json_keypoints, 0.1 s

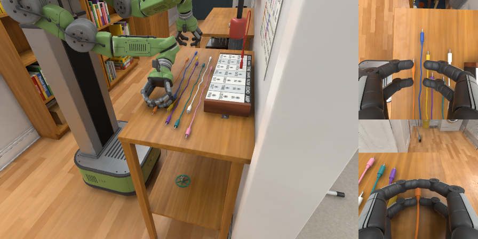R 422 -254 778, 5 -85 -53, -100 -5 0, 0, tips 18 -5 132, 18 4 133, -18 8 130, -18 -10 130. L 436 201 851, 0 42 -91, 100 1 0, 15, tips 18 16 131, 18 -16 131, -18 -16 130, -18 16 130. Base. Camera 689 -800 1183, -25 75 -61, 96 28 -4
{"right": {"points": [416.9, -152.9, 841.6, 432.3, -253.9, 777.9, 412.4, -254.9, 777.8], "thumb": [18.4, -5.1, 131.7], "index": [18.4, 4.3, 132.6], "middle": [-18.4, 8.3, 130.2], "ring": [-18.4, -9.7, 130.3]}, "left": {"points": [436.0, 151.2, 959.7, 453.7, 201.6, 850.8, 418.3, 201.4, 850.7], "thumb": [18.4, 15.8, 130.6], "index": [18.4, -15.6, 130.6], "middle": [-18.4, -15.8, 130.2], "ring": [-18.4, 16.4, 130.4]}, "base": [0.0, 0.0, 0.000]}

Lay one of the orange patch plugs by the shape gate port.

{"right": {"points": [416.9, -153.2, 846.4, 432.2, -253.9, 782.2, 412.2, -255.0, 782.2], "thumb": [18.4, 15.4, 114.3], "index": [18.4, -26.2, 104.0], "middle": [-18.4, -18.5, 108.1], "ring": [-18.4, 18.3, 108.2]}, "left": {"points": [436.2, 151.1, 959.6, 453.8, 201.5, 850.7, 418.4, 201.3, 850.7], "index": [18.4, -15.8, 130.5], "middle": [-18.4, -16.3, 130.1], "ring": [-18.4, 16.2, 130.3]}}
